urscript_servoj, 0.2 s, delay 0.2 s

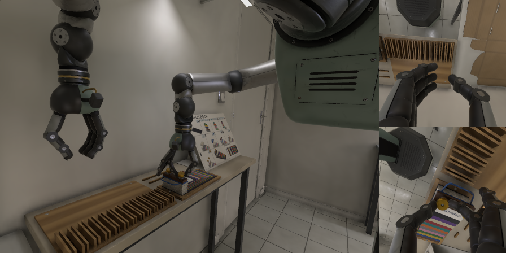R joints 79 11 -95 95 -84 -11 143, 455 8 906, -1 1 -100, 86 50 0, 19, tips 0 -19 144, 23 78 145, 0 17 146, -23 84 143. L joints 123 55 -128 112 -74 13 53, 484 334 1040, -1 0 -100, -1 100 0, 21, tips 0 20 144, 23 -19 147, 0 -19 147, -23 -18 146. Torso joints 803. Base. Camera 28 496 1166, 63 -77 -14, -77 -64 5
servoj([1.3846, 0.1950, -1.6515, 1.6529, -1.4583, -0.1839, 2.4984]) # right
rq_move(216) # right
set_thumb([0.000, -0.019, 0.144]) # right
set_index([0.023, 0.078, 0.145]) # right
set_middle([0.000, 0.017, 0.146]) # right
set_ring([-0.023, 0.084, 0.143]) # right
servoj([2.1463, 0.9600, -2.2409, 1.9498, -1.2847, 0.2331, 0.9265]) # left
rq_move(212) # left
set_thumb([0.000, 0.020, 0.144]) # left
set_index([0.023, -0.019, 0.147]) # left
set_middle([0.000, -0.019, 0.147]) # left
set_ring([-0.023, -0.018, 0.146]) # left
set_torso([0.803])
set_base([0.000, 0.000, 0.0000])

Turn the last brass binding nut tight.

servoj([1.4426, 0.1826, -1.7220, 1.6662, -1.4055, -0.1409, 2.4889]) # right
rq_move(210) # right
set_thumb([0.000, -0.021, 0.144]) # right
set_middle([0.000, 0.018, 0.146]) # right
set_ring([-0.023, 0.085, 0.143]) # right
servoj([2.1468, 0.9596, -2.2406, 1.9493, -1.2852, 0.2339, 0.9264]) # left
rq_move(211) # left
set_base([0.000, 0.000, 0.0001])
